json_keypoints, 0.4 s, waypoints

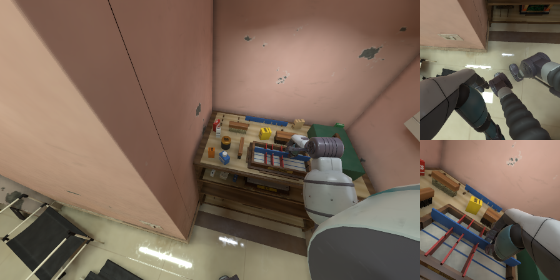R 454 -587 841, 5 -4 -100, 82 -56 6, 0, tips 21 49 153, 33 68 154, 9 68 154. L 74 144 673, -78 -5 -63, -63 -3 78, 119, tips 21 14 152, 30 -130 154, 6 -130 154. Base. Camera 169 -28 1477, 62 -24 -75, -36 -93 0
{"right": {"points": [447.8, -582.2, 961.0, 445.8, -581.2, 840.6, 462.3, -592.4, 841.9], "thumb": [20.9, 49.4, 152.7], "index": [32.9, 68.0, 154.4], "middle": [8.9, 67.9, 154.0]}, "left": {"points": [166.8, 149.0, 749.0, 30.0, 141.6, 727.4, 117.5, 145.4, 619.5], "thumb": [21.4, 13.5, 151.9], "index": [29.9, -129.6, 153.6], "middle": [5.8, -130.1, 154.5]}, "base": [0.0, 0.0, 0.000]}

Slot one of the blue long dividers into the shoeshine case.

{"right": {"points": [446.8, -580.4, 957.3, 445.1, -581.7, 836.9, 461.6, -592.9, 838.4], "thumb": [23.7, 71.7, 143.8], "index": [31.0, 56.9, 150.0], "middle": [8.3, 57.3, 148.5]}, "left": {"points": [166.7, 149.1, 749.0, 29.9, 141.7, 727.4, 117.4, 145.5, 619.4]}, "base": [-0.1, 0.1, 0.000]}
